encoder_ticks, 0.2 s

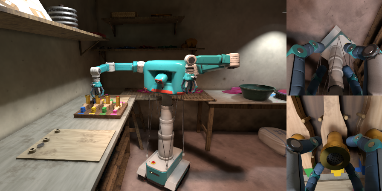R joints 71 69 -66 80 -88 87 -44, 523 -411 145, 0 1 -100, -34 -94 -1, 57, tips 0 -35 123, 35 0 123, 0 35 123, -35 0 123. L joints 78 90 -62 128 -73 91 55, 342 332 239, -1 0 -100, 100 -4 -1, 45, tips 0 29 124, 30 0 123, 0 -29 123, -30 0 123. Torso joints 473. Base. Camera 1441 700 499, -80 -55 -25, -56 83 -1
2853,2830,1293,2961,1048,3040,1552,57,0,-35,123,35,0,123,0,35,123,-35,0,123,2940,3068,1347,3501,1223,3087,2671,45,0,29,124,30,0,123,0,-29,123,-30,0,123,473,0,0,2048

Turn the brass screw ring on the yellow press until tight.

2848,2831,1300,2963,1048,3040,1249,57,0,-35,123,34,0,123,0,35,123,-34,0,123,2940,3068,1347,3501,1223,3087,2671,45,0,29,124,30,0,123,0,-29,123,-30,0,123,473,0,0,2048
